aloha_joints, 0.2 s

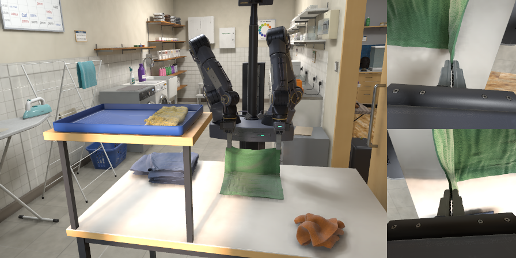R joints -14 38 8 117 -45 37 -31, 392 -82 943, 7 0 -100, 100 1 7, 3. L joints -49 43 -47 122 21 27 -98, 390 145 945, 7 0 -100, -100 -1 -7, 3. Torso joints 590. Base. Camera 1798 93 1415, -94 -23 -27, -23 97 -3
[-0.861, 0.746, -0.828, 2.122, 0.364, 0.477, -1.711, 0.02, -0.248, 0.668, 0.147, 2.050, -0.791, 0.651, -0.538, 0.03, 0.590, 0.000, 0.000, 0.000]

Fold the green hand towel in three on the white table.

[-0.826, 0.765, -0.810, 2.086, 0.366, 0.508, -1.719, 0.04, -0.224, 0.692, 0.158, 2.017, -0.772, 0.670, -0.573, 0.04, 0.590, 0.000, 0.000, 0.000]
